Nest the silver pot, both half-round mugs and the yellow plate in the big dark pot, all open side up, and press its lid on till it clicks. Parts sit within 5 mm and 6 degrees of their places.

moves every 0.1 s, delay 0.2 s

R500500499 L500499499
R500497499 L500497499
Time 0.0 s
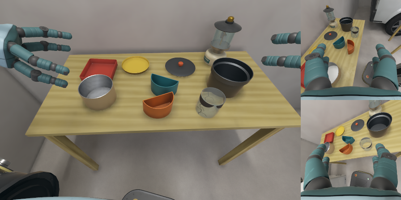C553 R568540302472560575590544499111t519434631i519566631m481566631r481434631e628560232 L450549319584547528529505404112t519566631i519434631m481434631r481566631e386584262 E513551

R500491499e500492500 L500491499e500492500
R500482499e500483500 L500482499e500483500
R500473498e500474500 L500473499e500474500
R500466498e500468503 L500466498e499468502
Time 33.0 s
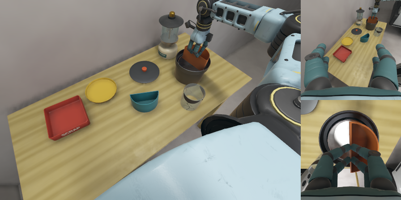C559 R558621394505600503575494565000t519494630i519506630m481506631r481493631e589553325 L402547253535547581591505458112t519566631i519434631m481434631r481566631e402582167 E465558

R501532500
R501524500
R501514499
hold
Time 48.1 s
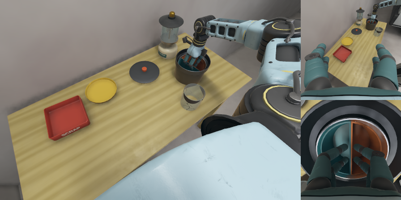C559 R557638394498600499574502567014t519485631i519516631m481516631r481485631e585556327 L402547253535547581591505458112t519566631i519434631m481434631r481566631e402582166 E465558

Rt500501500
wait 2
R501500500
Rt500505500i500496500m500496500r500505500
hold
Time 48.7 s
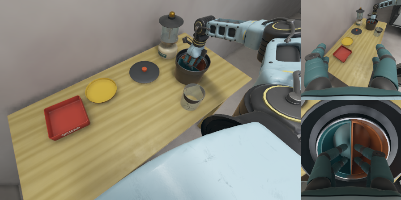C559 R557638394498600499574502567014t519485631i519515631m481516631r481485631e585556328 L402547253535547581591505458112t519566631i519434631m481434631r481566631e402582166 E465558

R501499499t500505500i500496500m500496500r500505500
Rt500505500i500496500m500496500r500505500
Rt500505500i500496500m500496500r500505500
Rt499500500i500501500m500496500r500505500
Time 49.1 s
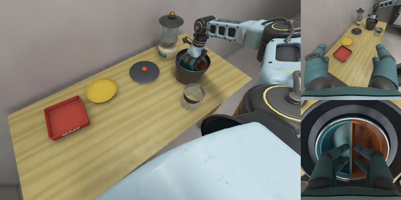C559 R557638394498600499574502567006t519490631i519512631m481512631r481489631e585556328 L402547253535547581591505458112t519566631i519434631m481434631r481566631e402582166 E465558

Rt500504498i500494498m500494498r500506497
Rt500512494i500482491m500483491r500517491
Rt500519489i500472483m500473483r500527482
Rt500520489i500470481m500471481r500529481
Rt500519489i500471482
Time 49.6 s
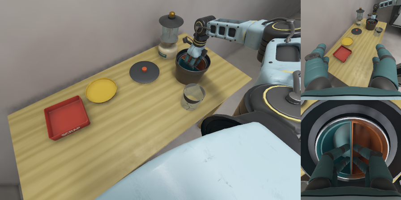C559 R557638394498600499575502567001t519493631i519510631m481510631r481492631e585556328 L402547253535547581591505458112t519566631i519434631m481434631r481566631e402582166 E465558

R501499501m500472482
R502499502t500514493i500478488m500478488r500522488
Rt500505498i500492497m500492497r500508497
Rt500499500i500501500m500501500r500499500
Rt500497500i500503500m500503500r500497500
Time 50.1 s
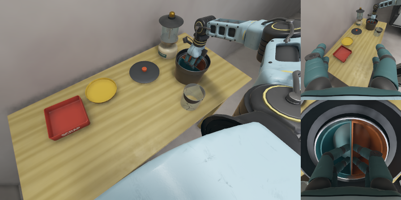C559 R557638394498600499575502567000t519493630i519509630m481509630r481493631e585557328 L402547253535547581591505458112t519566631i519434631m481434631r481566631e402582166 E465558

R500499500t500495500i500505500m500505500r500495500
Rt500494500i500506500m500505500r500494500
Ri500503500m500503500
hold
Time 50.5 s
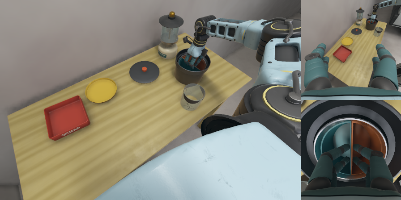C559 R558638395498600499575502567006t519490631i519513631m481512631r481490631e584557328 L402547253535547581591505458112t519566631i519434631m481434631r481566631e402582166 E465558

hold
hold
R501486499
R500471499t500499500
R498453499501499501500
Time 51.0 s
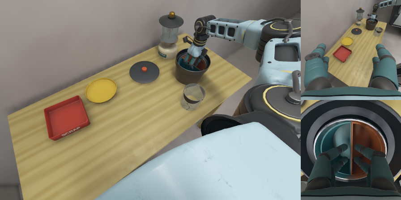C559 R558638395498600499574502567014t519485631i519516631m481515631r481485631e585556328 L402547253535547581591505458112t519566631i519434631m481434631r481566631e402582166 E465558

R495444498503497501500
R487451497509494501500m500501500
R479464496515491501500
R471479495520489501500
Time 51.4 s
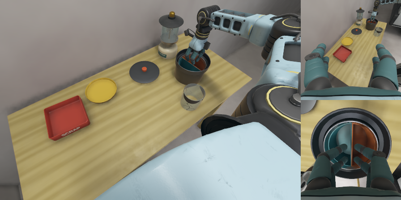C559 R557627395497600500574502567015t519484631i519516631m481515631r481485631e588554326 L402547253535547581591505458112t519566631i519434631m481434631r481566631e402582166 E465558

R467487494522488501500
R464493493522488501500
R462495493522488501500
R460497492522487502500
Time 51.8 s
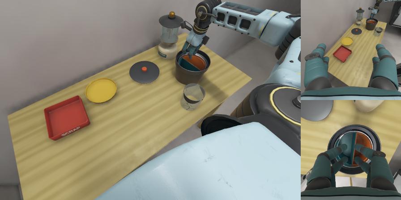C559 R548617394495597522565486575015t519484631i519516631m481516631r481485631e595552320 L402547253535547581591505458112t519566631i519434631m481434631r481566631e402582166 E465558

R458498491522487502500
R455499489522487502500
R453499487521486502500
R449499485521485502500
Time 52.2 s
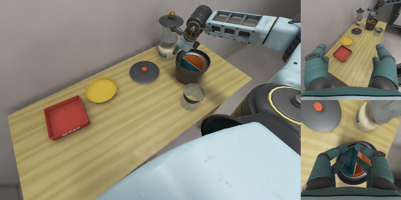C559 R536616393491591541556470577015t519484631i519516631m481516631r481485631e596552319 L402547253535547581591505458112t519566631i519434631m481434631r481566631e402582166 E465558

R445499483520484501500
R440499480519483500500e482503518
R436500478517482499500
R434499475514482498500
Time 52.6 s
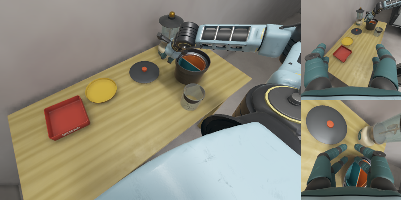C559 R518616389481577561542451576015t519484631i519516631m481516631r481485631e593554322 L402547253535547581591505458112t519566631i519434631m481434631r481566631e402582167 E465558

R433500473510482497500
R433500470505481494500
R435501468501481492500
R437503467496481490500e450498524
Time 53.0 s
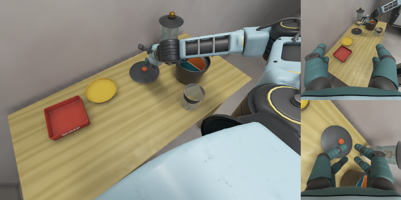C559 R499616382471569567528439574015t519484631i519516631m481516631r481485631e586555327 L402547253535547581591505458112t519566631i519434631m481434631r481566631e402582166 E465558

R439505466493481488500e446495522
R443509466490482486500e444494519
R448513466489483485500e445498514
R452518467488484485500e445501510
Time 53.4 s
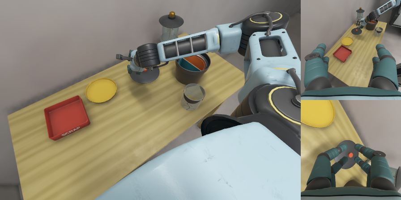C559 R478617372465573559506439579015t519484631i519516631m481516631r481485631e571555335 L402547253535547581591505458112t519566631i519434631m481434631r481566631e402582166 E465558

R456524468487484485500e443504506
R460531469486485484500e441508502
R463534470486486484500e442509498
R466538471487487484500
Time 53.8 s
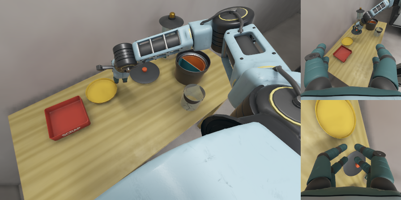C559 R460625360471587540478453585015t519484631i519516631m481516631r481485631e548556339 L402547253535547581591505458112t519566631i519434631m481434631r481566631e402582167 E465558

R469540473488487485500
R474539476490489487500
R479536480492490489500
R485529485494493493500
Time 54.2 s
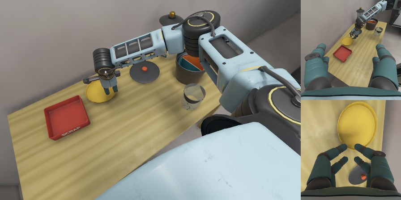C559 R451635351481595526460469586015t519484631i519516631m481516631r481485631e534558337 L402547253535547581591505458112t519566631i519434631m481434631r481566631e402582166 E465558

R490523490497495495500
R495514495498497498500
hold
R501502499
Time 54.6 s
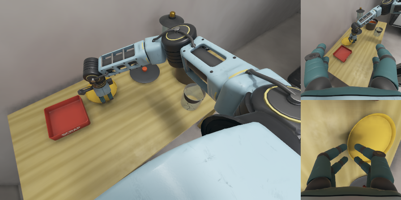C559 R445646346490598517450480584015t519484631i519516631m481516631r481485631e522564333 L402547253535547581591505458112t519566631i519434631m481434631r481566631e402582167 E465558

hold
hold
hold
hold
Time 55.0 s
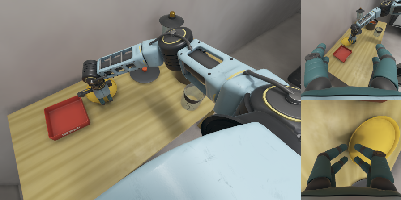C559 R444647345490598516448481584015t519484631i519516631m481516631r481485631e521565332 L402547253535547581591505458112t519566631i519434631m481434631r481566631e402582167 E465558

R502499501
hold
hold
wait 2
R502507501
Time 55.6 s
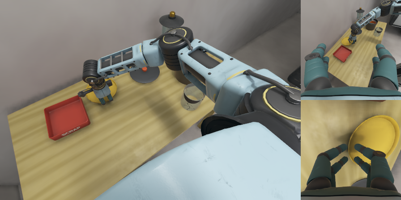C559 R444647345490598516448481584015t519484631i519516631m481516631r481485631e521565332 L402547253535547581591505458112t519566631i519434631m481434631r481566631e402582167 E465558

R502514501
R502519501
R502519501
R502514500
hold
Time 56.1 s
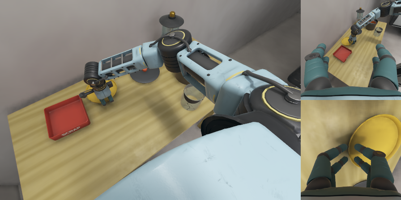C559 R444651346490598516448481584015t519484631i519516631m481516631r481485631e521567332 L402547253535547581591505458112t519566631i519434631m481434631r481566631e402582167 E465558

hold
Rt500504500i500496500m500495500r500506500
hold
Rt500504500i500496500
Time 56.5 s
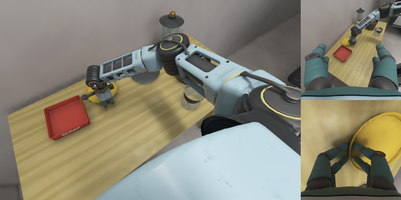C559 R445654346490598516448481584015t519484631i519516631m481516631r481485631e520569331 L402547253535547581591505458112t519566631i519434631m481434631r481566631e402582167 E465558

Rt500504500i500496500m500495500r500506499
Rt500504500i500496500m500495500r500506500
Rt500504500i500496500m500495500
Rt500504500i500498500m500499500r500500499
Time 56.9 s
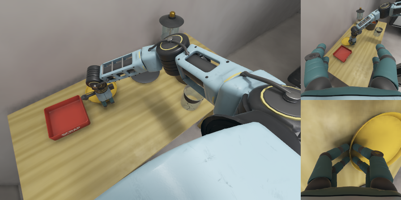C559 R445654346490598516448481584006t519489631i519511631m481511631r481491631e520569331 L402547253535547581591505458112t519566631i519434631m481434631r481566631e402582167 E465558

Rt500504500i500501500m500501500r500500499
Rt500508496i500486493m500485493r500516492
Rt500516490i500472483m500471482r500530482
R501499500t500522485i500463473m500463472r500536473
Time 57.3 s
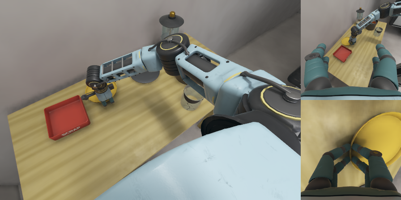C559 R445654346490598516448481584001t519494631i519510631m481510632r481492631e520569331 L402547253535547581591505458112t519566631i519434631m481434631r481566631e402582167 E465558

R501493499t500521486i500465475m500464473r500535474
R501486499
R501474500t500520487
R501465500
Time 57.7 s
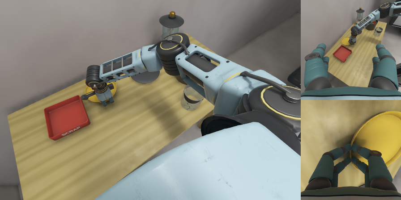C559 R445654346490598516448481584000t519495629i519508630m481508631r481495630e520569331 L402547253535547581591505458112t519566631i519434631m481434631r481566631e402582167 E465558

R501463500
R502466500
R502477500
hold
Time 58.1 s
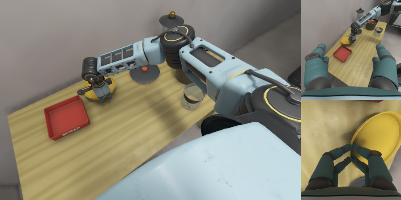C559 R444644346490598516449481584000t519495629i519508630m481508631r481495630e522564333 L402547253535547581591505458112t519566631i519434631m481434631r481566631e402582166 E465558

hold
hold
hold
R505487501501503500500
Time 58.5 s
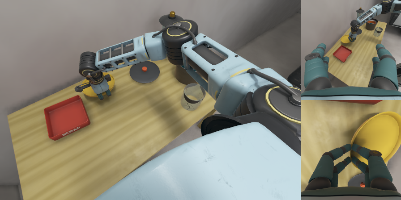C559 R445639346490598516448482584000t519495629i519508630m481508631r481495630e523561334 L402547253535547581591505458112t519566631i519434631m481434631r481566631e402582166 E465558

R512476503501506500500
R525464507501512500500
R538461511500516500500
R550461516500520500500
R557465518500522500500
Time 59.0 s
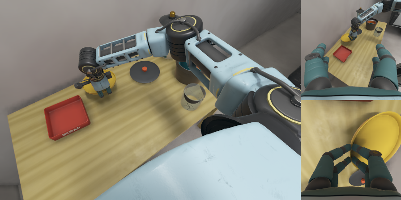C559 R448634347491598517453481586000t519495629i519508630m481508631r481495630e526558335 L402547253535547581591505458112t519566631i519434631m481434631r481566631e402582167 E465558

R562471520500523500500t499519488m500464472
R565477520500523500500
R566481521499524500500
R567485521499524499500
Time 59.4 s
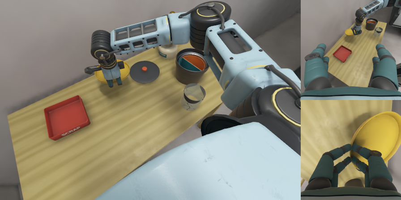C559 R464622352494598519474481595000t519495629i519508630m481508631r481495630e542552339 L402547253535547581591505458112t519566631i519434631m481434631r481566631e402582166 E465558

R568487522499524499500
R569489522499523499500
R569490522498523499500
R569490522498523500500
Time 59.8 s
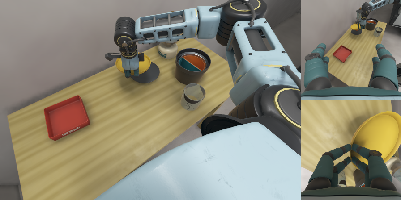C559 R484617359499598519499481598000t518495629i519508630m481508631r481495630e560550338 L402547253535547581591505458112t519566631i519434631m481434631r481566631e402582166 E465558

R569491522497524500500e543497481
R568492522497524500500e541497480
R568493521497525500500
R567495521498524500500
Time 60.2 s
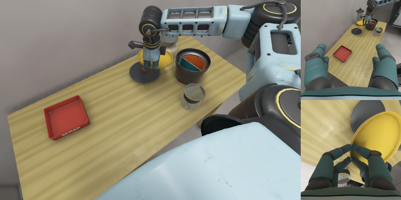C559 R506614367503599516524484596000t518495629i519508630m481508631r481495630e576549333 L402546253535547581591505458112t519566631i519434631m481434631r481566631e402582166 E465558

R563497520498524500500
R558499518499522500500
R550503515500519500500
R541506512500516500500
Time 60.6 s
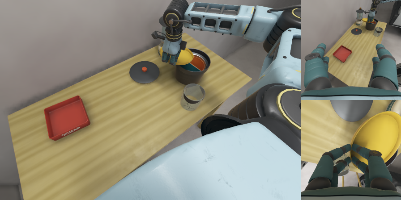C559 R529613375506599511551488585000t518495629i519508630m481508631r481495630e589550325 L402547253535547581591505458112t519566631i519434631m481434631r481566631e402582166 E465558

R530509509500512500500t500519489
R520510506500509500500
R511508503
hold
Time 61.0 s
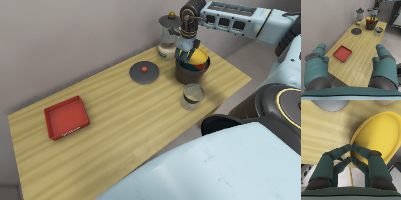C559 R541614379507599509565488575000t518495629i519508630m481508631r481495630e593551322 L402547253535547581591505458112t519566631i519434631m481434631r481566631e402582166 E465558

R502501499501501499500
hold
hold
hold
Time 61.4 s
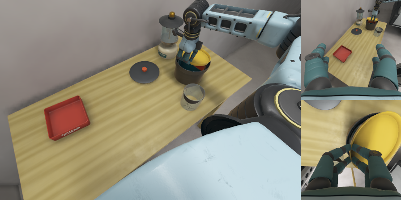C559 R544616380508599509568488573000t519495629i519508630m481508631r481495630e593551322 L402547253535547581591505458112t519566631i519434631m481434631r481566631e402582166 E465558

R501503499501500498500
R502507498502500496500
R502512498
R501515497
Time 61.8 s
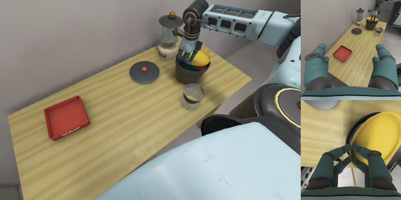C559 R544617380509599509568487572000t519495629i519508630m481508631r481495630e593551322 L402547253535547581591505458112t519566631i519434631m481434631r481566631e402582166 E465558

R500516498
R499515498
R500511498
hold
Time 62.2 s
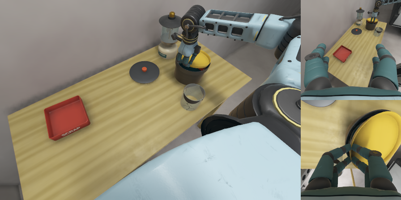C559 R544621380512599510568484572000t519495629i519508630m481508631r481495630e593552322 L402547253535547581591505458112t519566631i519434631m481434631r481566631e402582166 E465558

hold
hold
R500499499
Rt500518490m500463472r500535474
